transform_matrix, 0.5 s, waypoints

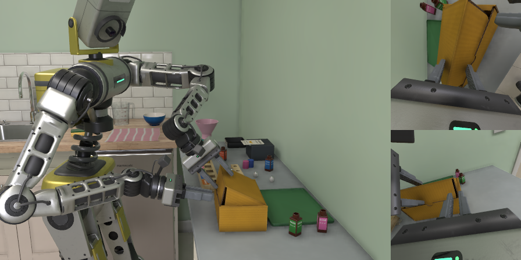R 394 -176 932, 97 13 -19, 13 -99 0, 14. L 429 -62 939, 65 9 -76, -75 -11 -65, 50. Base. Camera 471 -1163 1366, -11 96 -25, 99 11 0
right matrix: 0.191 0.129 0.973 0.394 0.025 -0.992 0.127 -0.176 0.981 0.000 -0.193 0.932; gripper: 0.014
left matrix: 0.139 -0.750 0.646 0.429 -0.990 -0.106 0.090 -0.062 0.001 -0.653 -0.758 0.939; gripper: 0.050
base: 0.000 0.000 0.000

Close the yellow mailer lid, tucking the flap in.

left matrix: 0.141 -0.932 0.333 0.426 -0.990 -0.133 0.050 -0.064 -0.002 -0.336 -0.942 0.942; gripper: 0.049
